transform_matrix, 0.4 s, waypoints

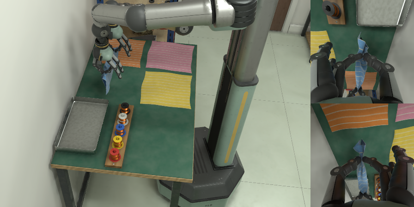R 481 -214 158, -2 1 -100, -95 31 2, 0, tips 0 -11 144, 23 78 145, 0 7 144, -23 78 145. L 542 -52 159, -2 0 -100, 95 -31 -2, 0, tips 0 11 144, 23 -78 145, 0 -6 144, -23 -78 145. Base. Camera 574 1286 1294, -15 -69 -71, -99 17 4
right matrix: -0.311 -0.950 -0.016 0.481 -0.951 0.311 0.009 -0.214 -0.003 0.018 -1.000 0.158; gripper: 0.000; thumb: 0.000 -0.011 0.144; index: 0.023 0.078 0.145; middle: 0.000 0.007 0.144; ring: -0.023 0.078 0.145
left matrix: 0.315 0.949 -0.020 0.542 0.949 -0.315 0.004 -0.052 -0.003 -0.020 -1.000 0.159; gripper: 0.000; thumb: 0.000 0.011 0.144; index: 0.023 -0.078 0.145; middle: 0.000 -0.006 0.144; ring: -0.023 -0.078 0.145
base: 0.000 0.000 0.000

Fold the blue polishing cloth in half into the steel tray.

right matrix: -0.311 -0.950 -0.018 0.482 -0.951 0.310 0.008 -0.214 -0.002 0.019 -1.000 0.176; thumb: 0.000 0.000 0.139; middle: 0.000 -0.007 0.138
left matrix: 0.315 0.949 -0.022 0.542 0.949 -0.315 0.005 -0.050 -0.002 -0.022 -1.000 0.177; thumb: 0.000 0.001 0.139; middle: 0.000 0.006 0.138
